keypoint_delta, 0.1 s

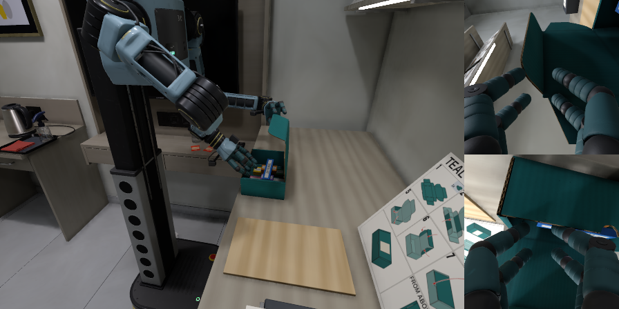R 54 449 764, 77 62 -17, 9 16 98, 24, tips 18 -21 131, 19 19 131, -19 20 131, -19 -20 131. L 176 325 921, 15 -3 -99, 10 99 -2, 30, tips 19 20 131, 19 -27 130, -19 -21 131, -19 21 131. Base. Camera 1389, -1 46 89, 100 2 0

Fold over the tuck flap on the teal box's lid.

R499487486504503509495506524t500500500i500507502m500500500r500500500 L513488522487505499481515495t500500500i500504500m500500500r500501500 B500500500
